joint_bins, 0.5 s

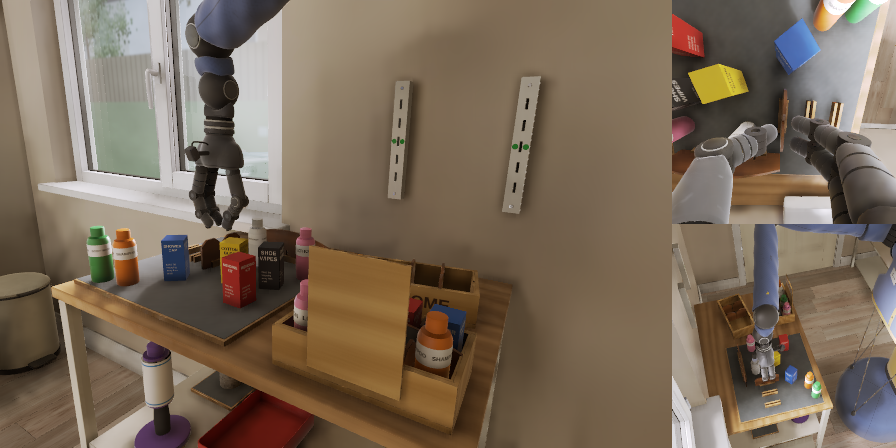R joints 103 13 -112 98 -68 10 85, 732 77 111, -1 3 -100, -1 100 3, 17, tips 0 -20 177, 15 19 178, -15 19 178. Torso joints 631. Base. Camera 178 -525 300, 85 48 -24, 50 -87 4

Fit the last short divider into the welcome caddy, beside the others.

127 128 128 128 128 127 128 29 128 128 128 128 128 128 128 128 128 128 128 128 128
